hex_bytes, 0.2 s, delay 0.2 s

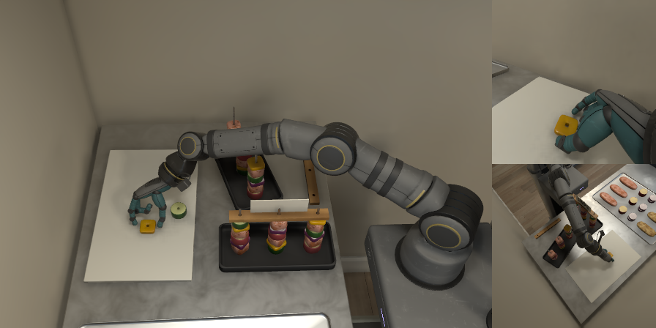R -219 1027 730, -5 87 -50, -100 0 10, 30, tips 13 10 104, 13 69 105, 6 36 62. Base. Camera 1055, 1 75 66, 100 -1 0

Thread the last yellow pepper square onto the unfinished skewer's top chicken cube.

800801805800800800A978028128008007D7800800800800800800800
